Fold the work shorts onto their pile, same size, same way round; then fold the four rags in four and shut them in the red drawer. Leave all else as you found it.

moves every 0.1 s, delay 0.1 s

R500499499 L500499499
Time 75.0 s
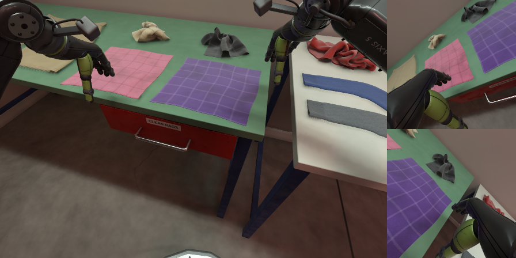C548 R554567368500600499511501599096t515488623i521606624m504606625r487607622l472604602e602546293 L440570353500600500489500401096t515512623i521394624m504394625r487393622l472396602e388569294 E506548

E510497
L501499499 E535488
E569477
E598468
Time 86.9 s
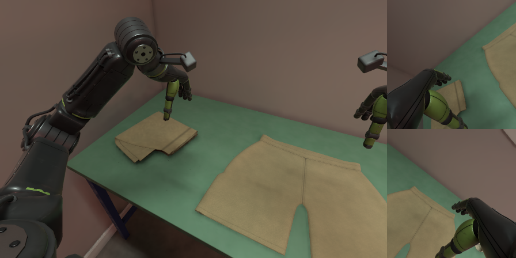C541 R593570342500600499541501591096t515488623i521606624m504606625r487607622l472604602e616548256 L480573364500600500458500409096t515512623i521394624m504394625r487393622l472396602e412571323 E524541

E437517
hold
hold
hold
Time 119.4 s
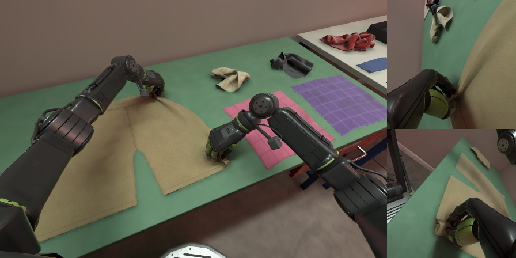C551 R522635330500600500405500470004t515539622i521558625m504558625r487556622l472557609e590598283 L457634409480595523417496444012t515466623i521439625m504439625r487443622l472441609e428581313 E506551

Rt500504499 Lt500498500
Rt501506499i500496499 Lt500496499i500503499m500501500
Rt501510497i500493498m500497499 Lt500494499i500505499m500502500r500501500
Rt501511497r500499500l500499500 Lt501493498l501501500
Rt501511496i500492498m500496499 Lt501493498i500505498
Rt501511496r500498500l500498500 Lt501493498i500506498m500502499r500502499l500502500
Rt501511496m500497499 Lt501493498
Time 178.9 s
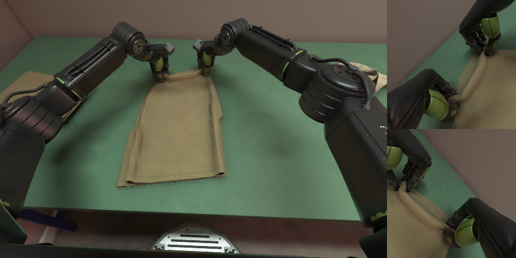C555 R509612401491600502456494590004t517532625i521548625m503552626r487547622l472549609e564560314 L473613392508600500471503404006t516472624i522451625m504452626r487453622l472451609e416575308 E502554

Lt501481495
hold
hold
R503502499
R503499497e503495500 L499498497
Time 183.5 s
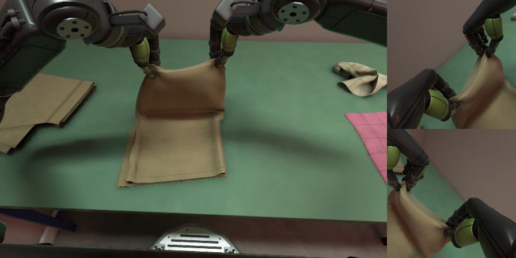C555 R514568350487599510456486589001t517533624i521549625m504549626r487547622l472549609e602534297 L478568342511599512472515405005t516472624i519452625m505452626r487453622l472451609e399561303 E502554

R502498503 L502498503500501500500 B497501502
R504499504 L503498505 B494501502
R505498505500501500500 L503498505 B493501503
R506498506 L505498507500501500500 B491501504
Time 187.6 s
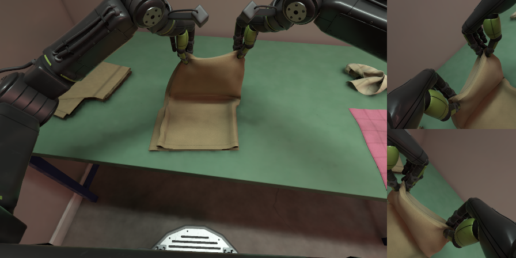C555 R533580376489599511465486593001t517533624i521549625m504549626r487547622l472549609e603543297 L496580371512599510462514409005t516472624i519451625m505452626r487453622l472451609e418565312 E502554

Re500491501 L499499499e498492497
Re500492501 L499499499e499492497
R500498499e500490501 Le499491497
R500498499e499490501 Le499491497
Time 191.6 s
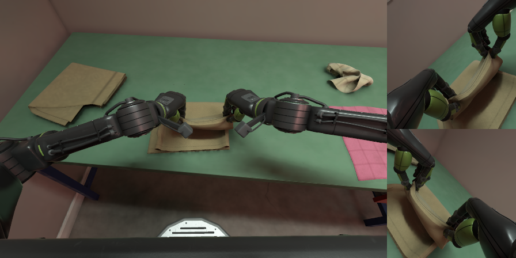C557 R527621338482596519456475586001t517534624i521550625m504549626r487547622l472549609e618566283 L491621337516597520462525411005t516471624i519452625m505452626r487453622l472451609e399593286 E499557

R501517480502499501500 L500517480503501499500
R501518480502499501500 L500518480502502499500
R501518480502499501500 L500517480502502499500
R501518480502499500500 L499518480
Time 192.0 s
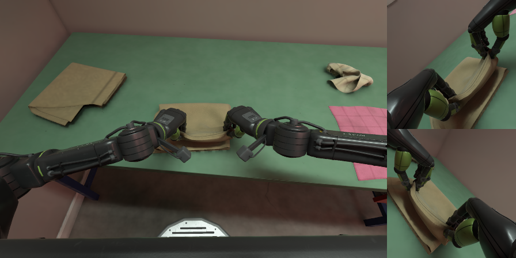C557 R528629330480595522455471584001t517534624i521550625m504549626r487547622l472549609e620572277 L491629329518596523460529413005t516471624i519451625m505452626r487453622l472451609e397598279 E499557

R501517481502499500500 L500518481502501500500
R501514485 L500515485
R501510489501499501500 L499510488
R500505494 L499505493
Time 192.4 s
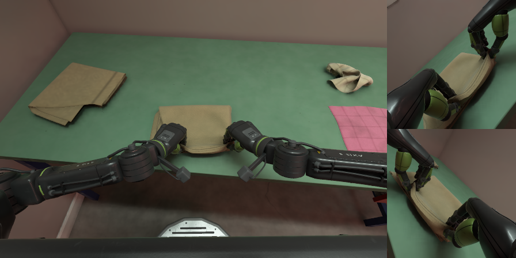C557 R528635324479595524454469583001t517534624i521550625m504549626r487547622l472549609e621576273 L491635322519595525460530414005t516472624i519451625m505452626r487453622l472451609e397601273 E499557

hold
L499500500500500500500
R500499499
L499500499
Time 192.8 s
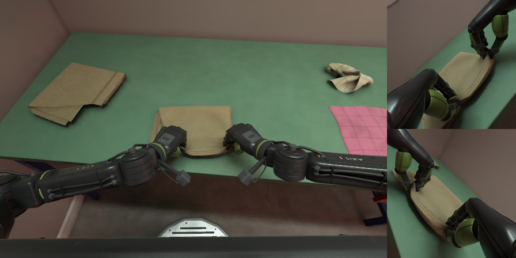C557 R528636323478595524454468583001t517534624i521550625m504549626r487547622l472549609e621577272 L491635322519595525460531414005t516472624i519451625m505452626r487453622l472451609e397602273 E499557

R501500498 L500500498
R503501498 L502501498
R504501498 L503502498
R505502498 L505502498
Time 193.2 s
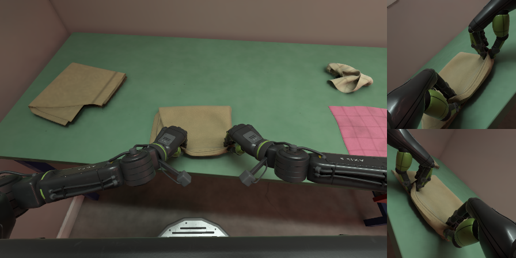C557 R529636323478595524454468583001t517534624i521550625m504549626r487547622l472549609e621576272 L492636322519595525460531414005t516472624i519451625m505452626r487453622l472451609e397602273 E499557

R507502497 L505502497
R507502497 L505502497e504502503
R505501498 L505502498
R504501498 L503502498
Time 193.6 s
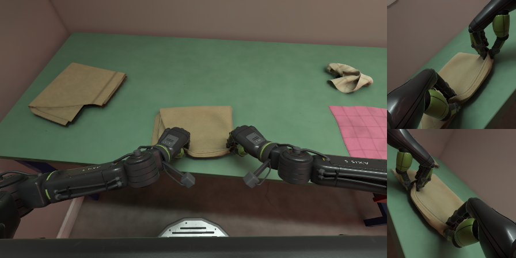C557 R531637322478595524454468583001t517534624i521550625m504549626r487547622l472549609e622576270 L494636321519595525460531414005t517472625i519451625m505452626r487453622l472451609e400603274 E499557

R503501499
L500501499
hold
hold
R501500499498501498500i499488495m501496497 L500501499499500500500i501511496
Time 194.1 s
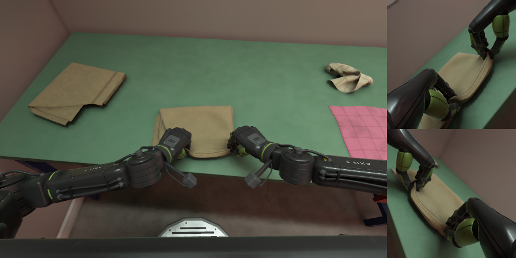C557 R531637322478595524454468583001t517534624i521550625m504549626r487547622l472549609e623575269 L495636321519595525460531414005t517472625i519451625m505452626r487453622l472451609e400604274 E499557

R501500498497501498500t499509497i500497499m500504499r499508501l498507501 L500501498497500501500t499489497i501501499m499497499r499492501l498493501
R500499497496500498500t498493500i501518502m500516501r499523502l497519502 L500500498495499502500t499503499i502482503m499479502r499476502l498481502
R500498497494501497500t498481501i500525501m500526501r499527501l499527501e498492510 L500500497494499502500t498513500i501471501m499469502r499472501l499473501
R500498497494501496500t498478501i499524500m500522500r500524500l502525499 L501499497494499503500t498515500i501471500m500475500r500477499l502475499
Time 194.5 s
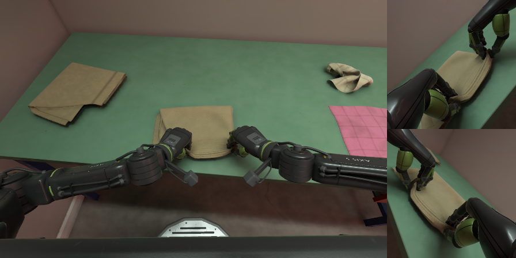C557 R532637321482597518454475585020t516529624i521563627m504564626r486566623l469566611e622574272 L495637320516597519460524412023t516475624i521440628m504435627r486434624l470434611e401603276 E499557

R499498497494500496500t499484500i499516498m501515498r502512498 L501498497494499503500i500477496m501489497r502488498
R498499497494500497500t500494500i500508499m500508499r502507498l502508498 L501498497494499502500t500505500i500484495m500495498r502494498l502493498
R498498497494501497500m500503500r501503499l501503499 L500498497494499502500t500501500i500494498m500498499r501497499
R499498497494501497500 L500498496493500503500i500501501
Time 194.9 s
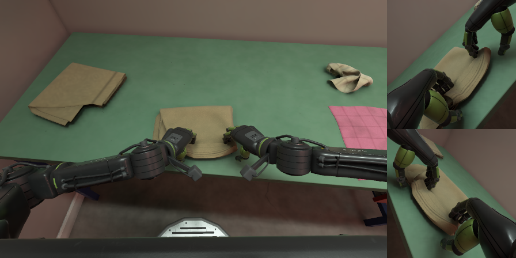C557 R532637320487599509454486588051t515513625i521579626m504580625r488579621l472582609e621572275 L495637319512599510460514409053t515487624i521416623m504421625r488421621l472419609e403603279 E499557

R499498496494501497500t500501500 L501497496493500503500i500505502r500499500
R499498496494501497500 L501498497494499503500
R499498497494500496500 L500498497494499502500
R499499497495500497500 L500498497495499502500
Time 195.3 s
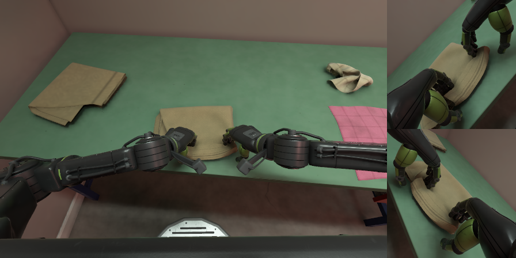C557 R532637318491600501454495589050t515514625i521580626m504580625r488580622l473582609e620571278 L495637317508600502461505408051t515486624i521420625m504421625r488420621l472418609e406602282 E499557

R498499498497500498500 L500499498497500502500
R499499498 L500499498498500501500
hold
hold
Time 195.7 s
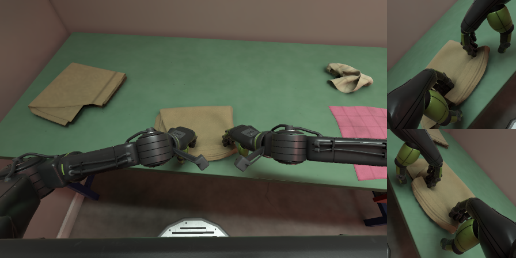C557 R532637318494600497454500589050t515514625i521580626m504580625r488580622l473582609e619570280 L495636317506600497461500408051t515486624i521420625m504421625r488420621l472418609e407602283 E499557

Li500501501
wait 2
R499500500 L499500499
hold
R499499500
L499500499i500501499
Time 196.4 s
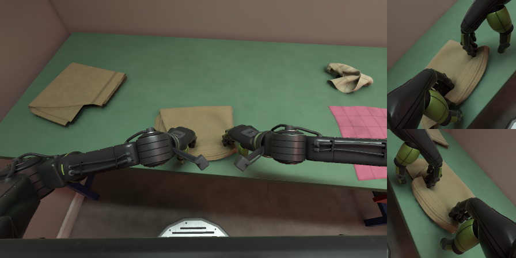C557 R532637318494600497454499589050t515514625i521580626m504580625r488580622l473582609e618570280 L495636317506600497461500408051t515486624i521421626m504421625r488420621l472418609e407602283 E499557

hold
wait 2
R499499497499500499500 L500499497i501500500
R498499494498500499500 L500499494498501501500
R498499491497499499500 L501499490497501501500e502498504
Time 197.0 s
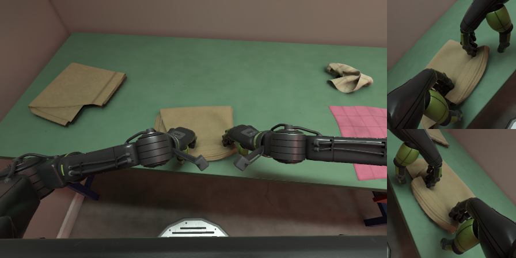C557 R532637317494600496454501589050t515514625i521580626m504579625r488580622l473582609e618570281 L495637315505600496461498408050t515486624i521421625m504421625r488420621l472418609e407602283 E499557

R498499489496498498500 L501498488496501501500
R498499488496498497500 L501498486496502502500
R498499487496499498500 L501499487496502502500i499500500
R498499487496499498500 L501500487496501502500
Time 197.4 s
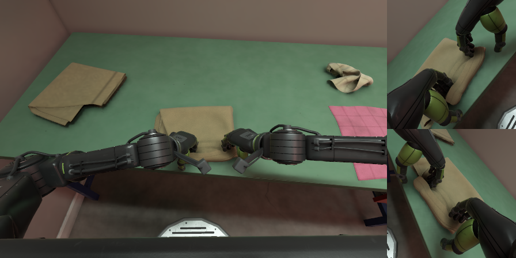C557 R531636313497600491452507588050t515514625i521580626m504579625r487580622l473582609e618569282 L496636311503600491459493409050t515486624i522421625m504421625r488420621l472418609e408602285 E499557

R498499487496498498500 L501499487496501502500
R498499487496498498500 L501499487496502502500m500500501
R499499487497499498500 L500499487497502501500
R499500487497499498500 L500499487497501501500
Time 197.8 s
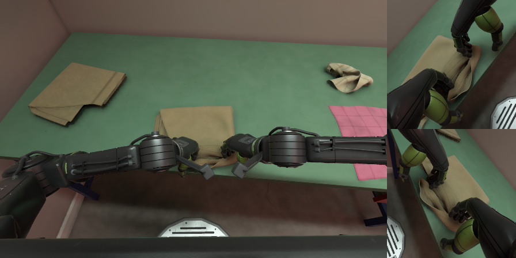C557 R531636307501599485451514586050t515514625i521580626m504580625r487580622l473582609e617569283 L496636304500599485457486411051t515486624i521421625m504421626r488420621l472418609e410603285 E499557

R499500486497499498500 L500499487497501502500
R499499486497499498500 L500499488497501502500m500500499
R500499487497499498500e499497503 L500500488497501501500
R500500489 L500500490497501501500
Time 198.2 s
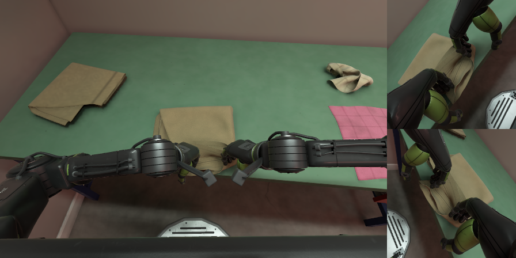C557 R531636301503598481450518585050t515514625i521580626m504580625r487580622l473582609e617570283 L496636300498598481456482412050t515486624i521421625m504421625r488420621l472418609e411603285 E499557

R499499493498499499500 L500499493
R499500495 L500499496
R499499498500500500500
hold
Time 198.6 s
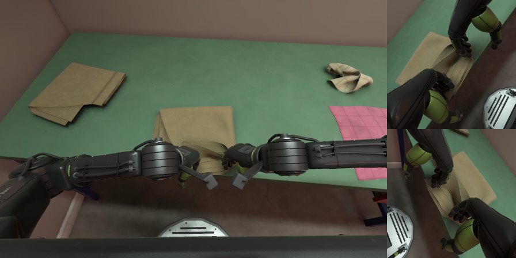C557 R531636299505598479449521584050t515514625i521580626m504579625r487580622l473582609e616569284 L496636298497598479456480413050t515486624i521421625m504421625r488420621l472418609e412604285 E499557

hold
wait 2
R502492505500501500500 L496492503
R504485512 L493485509
R506480518500502500500 L489479516
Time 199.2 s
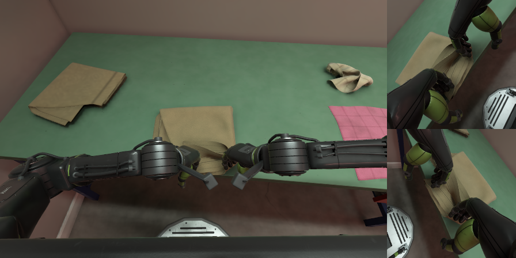C557 R532634300504598479450521584050t515514625i521580626m504579625r487580622l473582609e617567283 L495634299497598479456479413050t515486624i521421625m504421625r488420621l472418609e411602286 E499557

R508478523500503500500 L484477520
R510481523502503500500 L480481521501499499500
R511486522503503501500 L478487520502498499500e478484499
R511489520503503501500 L477489520503498499500
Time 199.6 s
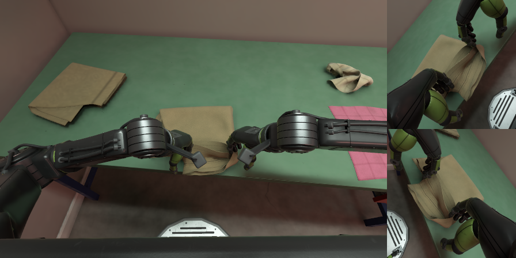C557 R535627309503598480453520586050t515514625i521580626m504579625r487580622l473582609e619562282 L489627306497598479456480412050t515486624i521421625m504421625r488420621l472418609e407598287 E499557

R511490520503503501500 L475490520504498498500
R512491520504502501500 L473491521504498498500
R512491519504502502500 L472492520503498498500
R513492518504503502500 L471492520503497499500
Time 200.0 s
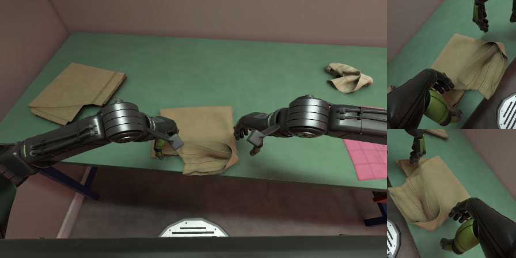C557 R540623319501599484456515589050t515514625i521580626m504579625r487580622l473582609e622560279 L479623316500599484458486410050t515486624i521421625m504421625r488420621l472418609e396591284 E499557

R514493518503503501500 L469493520504497499500
R514494517503503501500 L467494521504498498500
R515495517504503501500 L466495520504498498500
R515495515504503502500 L464495519503498499500
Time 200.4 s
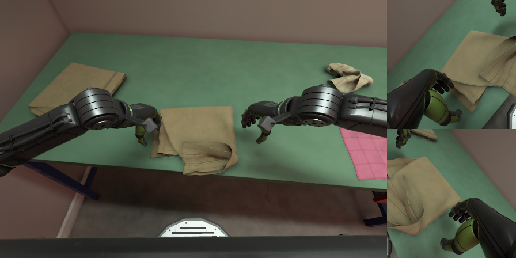C557 R547620328497599490460508591050t515514625i521580626m504579625r487580622l473582609e625558274 L464620327503599490462492408050t515486624i521421625m504421625r488420621l472418609e384583275 E499557

R515496514504503502500 L462496519503498499500
R516497514503503501500 L460496520504498498500
R516497513503502501500 L461497519504498498500
R514498510503502501500 L467498515503498499500
